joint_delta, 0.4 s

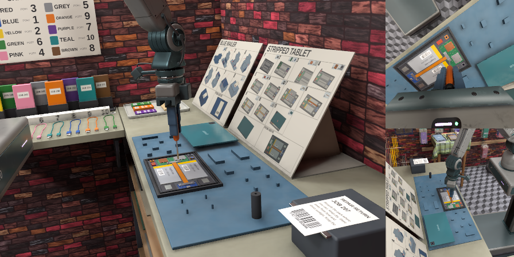R joints -4 41 20 109 -23 35 -117, 520 162 97, 0 0 -100, 41 91 0, 15. Torso joints 572. Base. Camera 406 -747 359, 17 95 -28, 98 -19 -8

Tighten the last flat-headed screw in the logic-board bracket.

R524504531501467508407485 B500500500
